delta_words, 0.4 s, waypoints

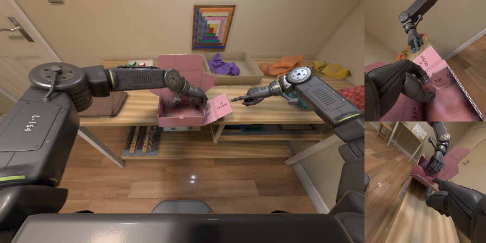R 305 415 413, -19 98 4, -96 -20 18, 0, tips 26 70 73, 22 121 81, 5 34 53, -8 31 49, -20 31 46. L 78 415 416, 19 98 3, -97 19 -17, 31, tips 13 -15 105, 18 -59 105, 3 -59 105, -10 -59 102, -23 -62 91. Base. Head 0 52. Camera 1293, 0 79 61, 100 0 0

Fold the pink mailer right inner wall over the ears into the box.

R left 1 down 1 away 1t500500500i500500500m500500500r500500500l500500500 L left 69 down 13 away 6 tipnear 2 cw 3 tipleft 10 close 6t500496499i500500500m500500499r500500500l500501500 B500500500
